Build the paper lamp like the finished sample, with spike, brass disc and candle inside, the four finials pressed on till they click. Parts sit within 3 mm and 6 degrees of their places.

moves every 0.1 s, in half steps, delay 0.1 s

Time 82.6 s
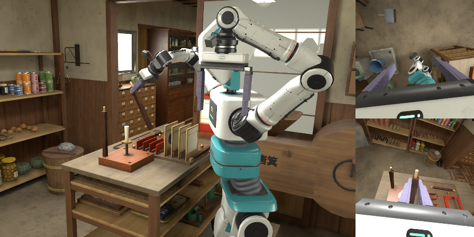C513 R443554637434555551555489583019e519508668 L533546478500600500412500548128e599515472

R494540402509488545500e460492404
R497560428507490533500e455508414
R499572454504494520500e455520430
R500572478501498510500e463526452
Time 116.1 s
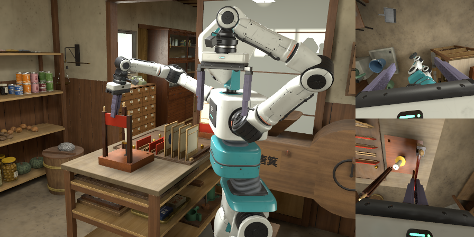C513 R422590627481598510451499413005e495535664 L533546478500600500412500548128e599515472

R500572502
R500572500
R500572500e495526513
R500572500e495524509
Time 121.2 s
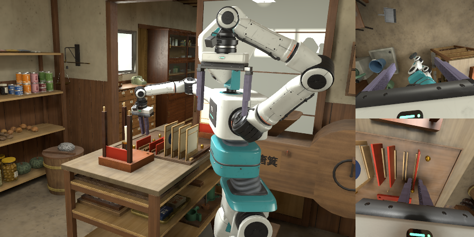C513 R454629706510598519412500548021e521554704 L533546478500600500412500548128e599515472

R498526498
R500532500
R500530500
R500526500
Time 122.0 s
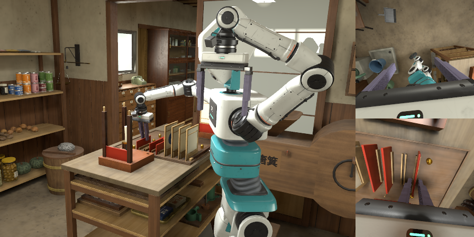C513 R454638706510598519412500548021e520557704 L533546478500600500412500548128e599515472

hold
hold
R500496500
R500476500
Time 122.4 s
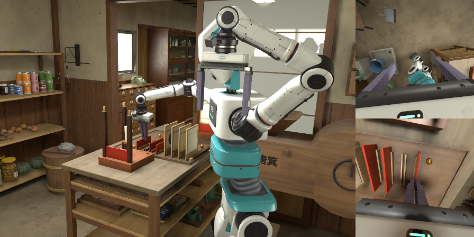C513 R454637706510598519412500548005e520557704 L533546478500600500412500548128e599515472

R502450500500502500500e506478499
R504424498500512502500
R506410495499524506500
R509424493499536508500
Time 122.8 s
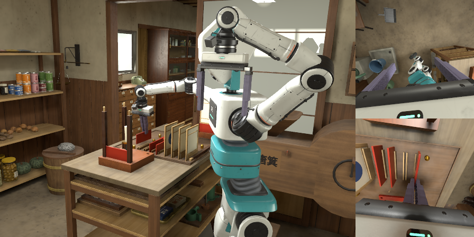C513 R454622705509598518417498556005e522552704 L533547478500600500412500548128e599515472

R513446491499548510500
R513464489499552512500
R513476489499552512500
R513484491497554510500e519496508
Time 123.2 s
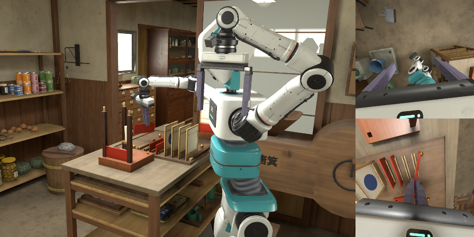C513 R457613703506599514444492582005e527551707 L533546478500600500412500548128e599515472

R513488491497554510500e519496508
R513492489497554508500e517502508
R513492489495554509500e521504510
R513492491495554509500
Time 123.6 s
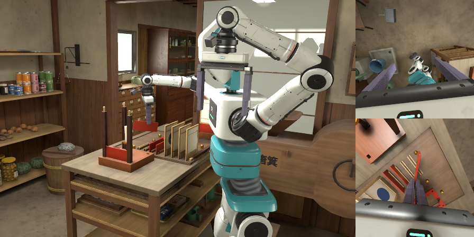C513 R460611701504599509482491598005e531551709 L533546478500600500412500548128e599515472

R513492491495552509500
R513494489495552507500
R513492489495552507500
R513492491496548504500
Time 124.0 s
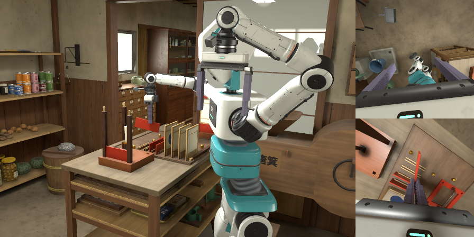C513 R463609698501600505522495597005e535553711 L533546478500600500412500548128e599515472

R511494491496542504500
R507496493494536503500
R507496493496530502500
R506496495498524502500
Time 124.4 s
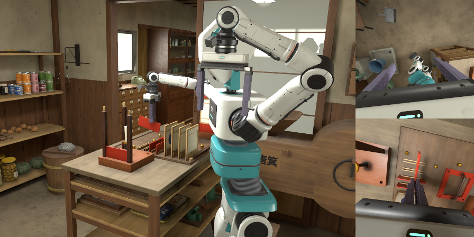C513 R465608697499600502548499587005e538554712 L533546478500600500412500548128e599515472

R504496498498518502500
hold
hold
R500500500500500500500
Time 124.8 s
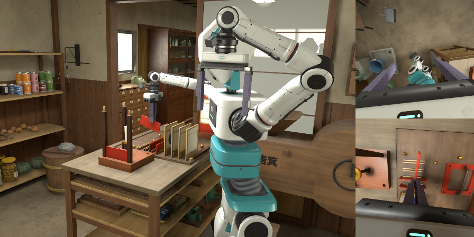C513 R465608696498600501556500583005e538554712 L533546478500600500412500548128e599515472

hold
B500500501
B500500511
B500500528
R500500496 L502500498 B500500544
R498500496 B500500551
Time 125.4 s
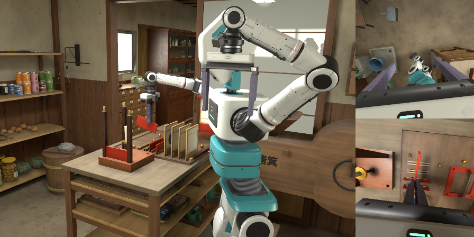C513 R457608688498600501549500587005e529554709 L541546475500600500409500541128e607515474

B500500547
B500500532
R502500502 B500500513
R502500504 L498500502
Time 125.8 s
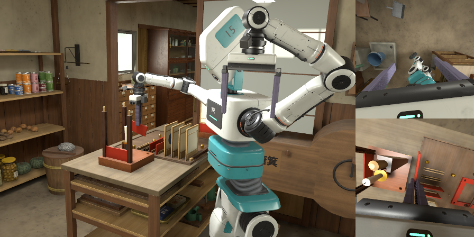C513 R446608675498600501540500592005e515554703 L552546472500600500405500531128e618515478

hold
hold
hold
hold
R500498500500502500500
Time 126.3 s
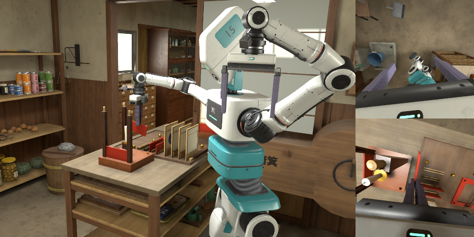C513 R447608676498600501540500592005e516555704 L551547472500600500405500532128e617515478

R503490494498508500500
R507478487498516500500
R510464479496524502500
R511454473496532502500
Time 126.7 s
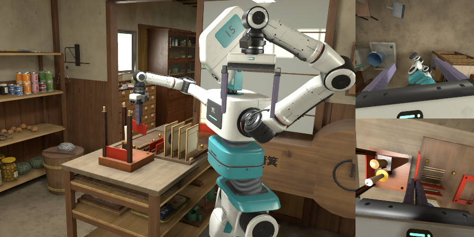C513 R448605674498600500548501588005e516554704 L551546472500600500405500532128e617515478

R511444469494542501500
R508436463492548501500
R506432461492550499500
R502430462492552499500
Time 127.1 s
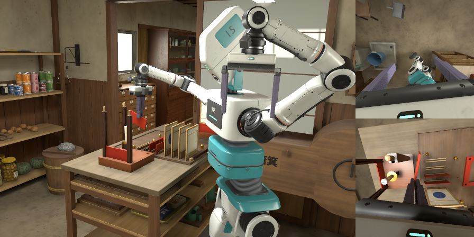C513 R450592666496600496574506567005e514549702 L551547472500600500405500532128e617515478

R494430464490552499500e488462481
R489432467490552499500
R475432470490552499500
R459432472492552499500
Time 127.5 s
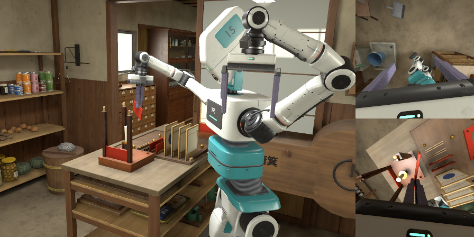C513 R448576659494599491594509533005e510541697 L551546472500600500405500532128e617515478

R445434475492552497500
R437436476490550497500
R431440479490550499500
R430446481492550499500
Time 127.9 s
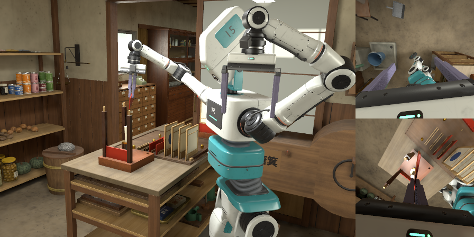C513 R436562653493599486600507494005e501531683 L551547472500600500405500532128e617515478

R428458483492548497500e457462416
R430474485492544497500e457474412
R438504488494536499500
R451534493496528498500
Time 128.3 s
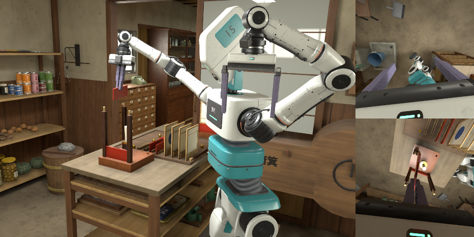C513 R421554649491598482592502461005e492526665 L551547472500600500405500532128e617515478

R472548499498516500500
R488550503498506500500
R498542502
R500530500
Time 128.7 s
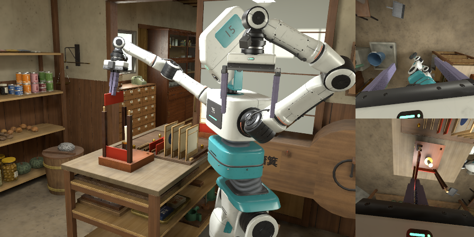C513 R416564649489598482587500451005e491531669 L551546472500600500405500532128e617515478

R502516500
R502506500
R500500500
hold
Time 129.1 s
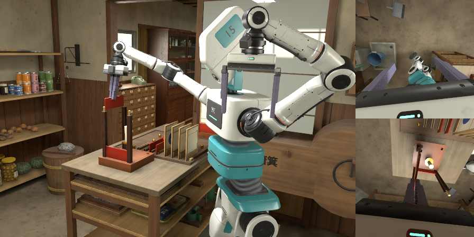C513 R416567649489598481587500451005e491532671 L551546472500600500405500532128e617515478

hold
R500502500
R500506502
R500510502498502500500
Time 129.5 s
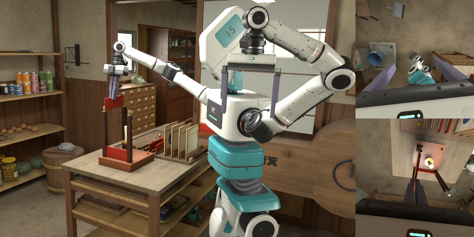C513 R416568649489598481587500451005e491532672 L551547472500600500405500532128e617515478

R500510500
R500510500
R500508500
R500506500
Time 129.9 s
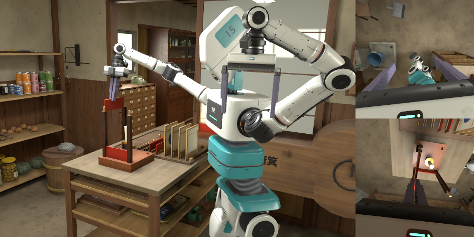C513 R416570649489598481587500451005e492533673 L551547472500600500405500532128e617515478

hold
hold
hold
R500516500
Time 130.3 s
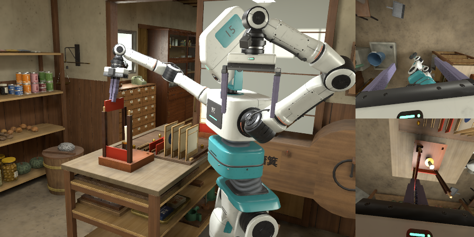C513 R416570649489597481587500451005e492534674 L551547472500600500405500532128e617515478

R500536500
R500554500e506516523
R500564500
R502570500
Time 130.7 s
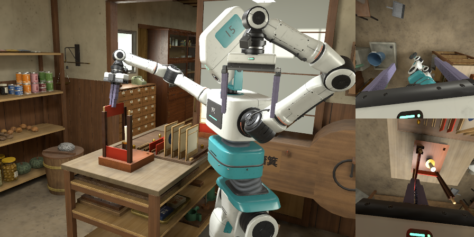C513 R416581649489598481587500451005e493537678 L551547472500600500405500532128e617515478

R500572500
R500572500
R500572500
R500572500e504522516
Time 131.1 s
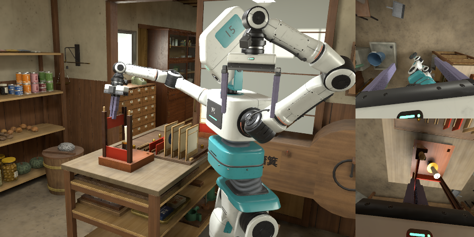C513 R416597649489598481587500451005e494544684 L551546472500600500405500532128e617515478

R500572500
R500572502
R500572502
R500568500
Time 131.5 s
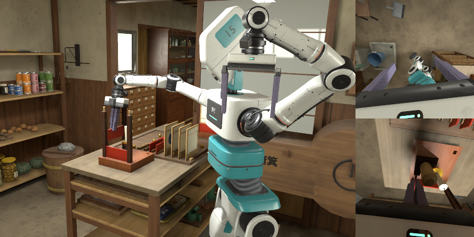C513 R416613649489598481587500451005e494550686 L551547472500600500405500532128e617515478

R500564500
R500556500
R500546500
R500534500e498502498
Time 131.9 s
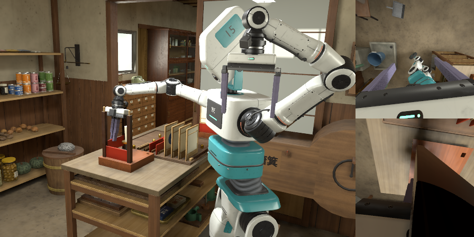C513 R416626649489598481587500451005e494555687 L551546472500600500405500532128e617515478

R500522500e498500498
R500508498
R500504500
hold
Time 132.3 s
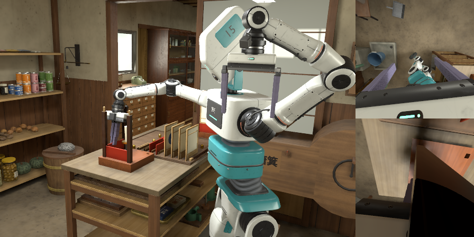C513 R416629649489597481587500451005e494555687 L551546472500600500405500532128e617515478

hold
R500500500500500500516
hold
hold
hold
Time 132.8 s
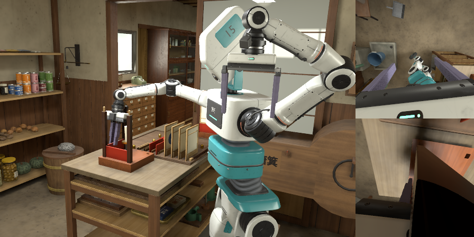C513 R416629649489598481587500451021e494555687 L551547472500600500405500532128e617515478

R500496500
R502476500
R502450500
R502426498500498500500
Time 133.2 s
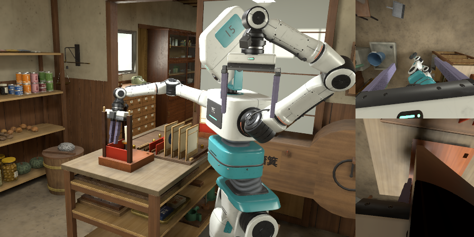C513 R416624649489597480587500451021e494553687 L551546472500600500405500532128e617515478

R506412497500496500500
R513404493500494498500
R523402488498490498500e505462493
R540414478496482496500e514466501
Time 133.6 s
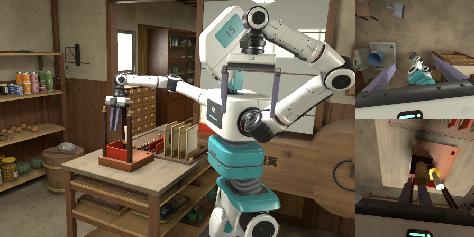C513 R419603647490597479589499455021e496547686 L551547472500600500405500532128e617515478

R557430472494474497500
R569458467492468497500
R573482462490466497500
R571494463490468497500
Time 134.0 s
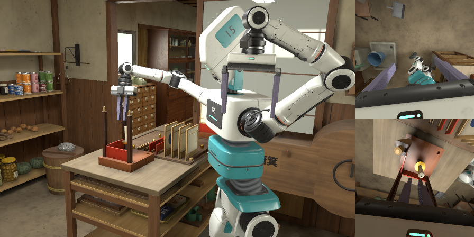C513 R433593640497596472597496476021e501545691 L551546472500600500405500532128e617515478

R569496465490470497500
R559498472490472497500
R550498475492476499500
R540500480494482499500
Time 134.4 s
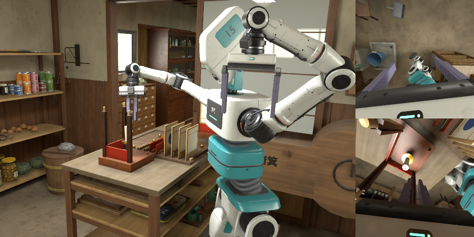C513 R446592633505594466600494497021e505548695 L551546472500600500405500532128e617515478

R530498483494488499500
R515500490496492498500
R504500498
hold
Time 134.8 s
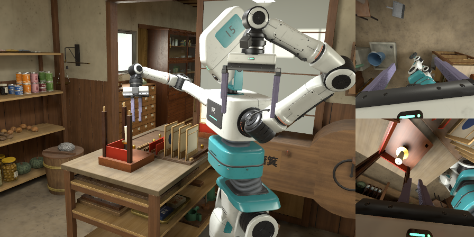C513 R450592631507593464600494504021e506549696 L551546472500600500405500532128e617515478

hold
B500500499
B500500494
B500500485
B500500475
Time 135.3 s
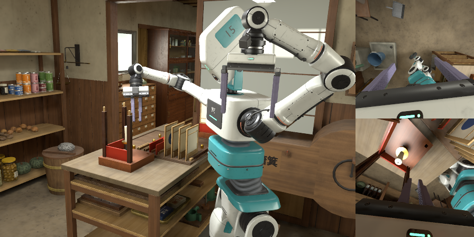C513 R451592633507593464600493503021e508549697 L550547472500600500406500533128e615515477

R500500502 B500500464
L498500500 B500500454
R502500502500502500500 B500500446
L498500502 B500500439
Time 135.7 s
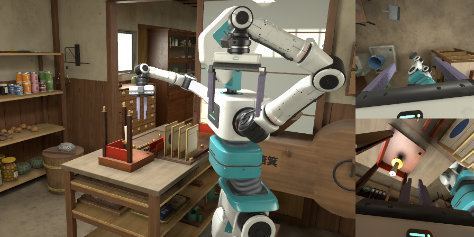C513 R458592647503593463599493490021e525549705 L537547476500600500410500544128e601515472

R500500502 B500500432
R500500502 B500500427
B500500424
B500500422
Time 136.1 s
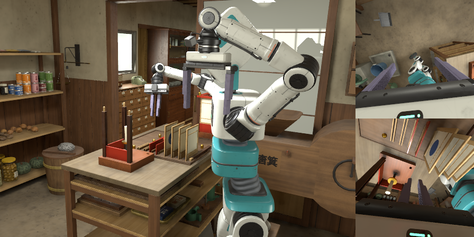C513 R476592671495593464595493469021e554549713 L516547486500600500421500562128e577515469

B500500422
B500500423
B500500425
B500500429
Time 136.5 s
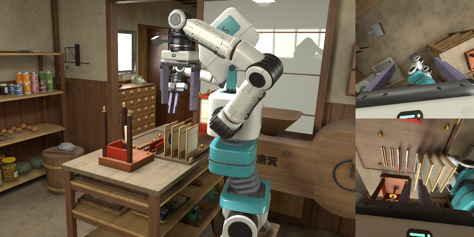C513 R500592692486593466585493447021e586549715 L496547503500600500438500579128e551515472

B500500435
B500500441
B500500449
B500500458
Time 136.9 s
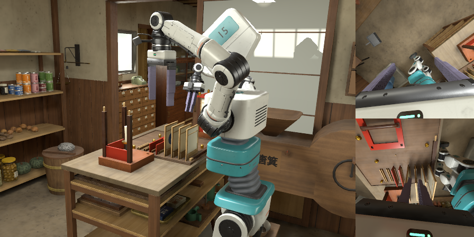C513 R523592704480593469573494432021e611549710 L483547520500600500455500589128e532515478

R498500498 L500500498 B500500467
B500500477
B500500488
R498500500 L500500498
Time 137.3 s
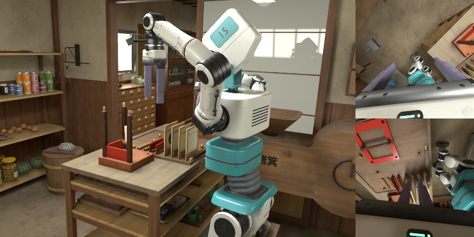C513 R535592708477593471567493426021e620549707 L478547528500600500463500593128e525515482

hold
hold
hold
hold
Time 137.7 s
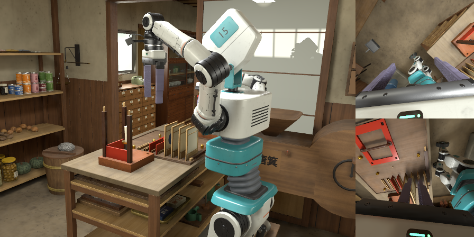C513 R534592708477593471567493426021e620549707 L478547528500600500463500593128e525515481

R503516486498494502514
R507534471496488504500
R512550459497484506500
R513558448495480509500
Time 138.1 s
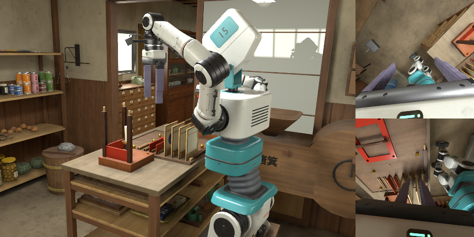C513 R536599702477592468572494431035e623552707 L478547528500600500463500593128e525515481

R516566442495478509500
R516570440495476511500
R514574444493478511500
R513578452495482509500
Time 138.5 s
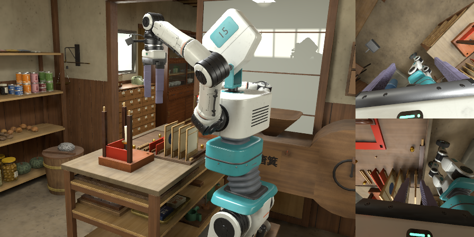C513 R539614690476589460583498445035e629559706 L478547528500600500463500593128e525515481

R508578465497486506500
R505574475496490504500
R505566485498494502500e502508500
R503558492e502502500
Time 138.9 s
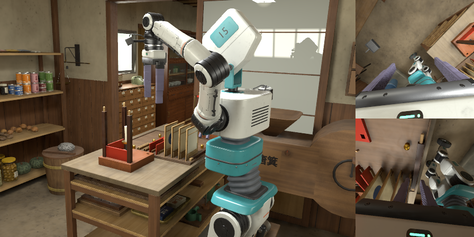C513 R541630684477587456588499452035e631563706 L478547528500600500463500593128e525515481

R502544496500498502500
R500534498
R500520500
hold
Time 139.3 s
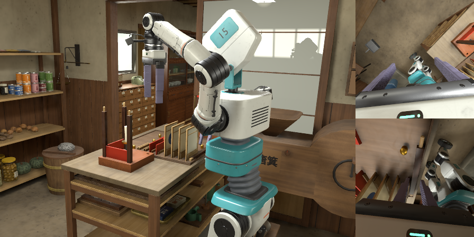C513 R541638683476587456588500453035e630564706 L478546528500600500463500593128e525515482

hold
hold
R500518500
R500536500
R500538500
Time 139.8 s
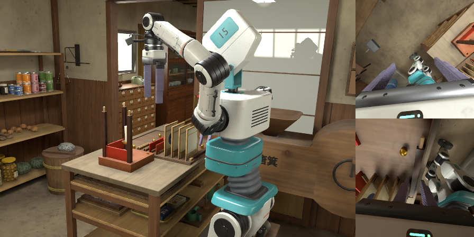C513 R541641683476587456588500453035e629565707 L478547528500600500463500593128e525515482

R500528500
R500514500
R500504502
hold
